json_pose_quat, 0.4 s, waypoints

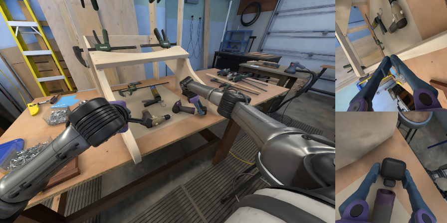R 554 -545 38, -41 -38 -83, -69 73 1, 52. L 485 -71 215, 80 -29 -53, -50 18 -85, 0. Camera 118 -43 460, 72 -40 -57, -48 -88 0
{"right": {"position": [0.554, -0.545, 0.038], "rotation": [0.272, 0.355, -0.888, 0.104], "gripper": 0.052}, "left": {"position": [0.485, -0.071, 0.215], "rotation": [0.278, -0.502, 0.717, -0.396], "gripper": 0.000}}

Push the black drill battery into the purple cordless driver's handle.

{"right": {"position": [0.563, -0.535, 0.029], "rotation": [0.273, 0.358, -0.886, 0.108], "gripper": 0.042}, "left": {"position": [0.484, -0.070, 0.216], "rotation": [0.275, -0.503, 0.717, -0.396]}}
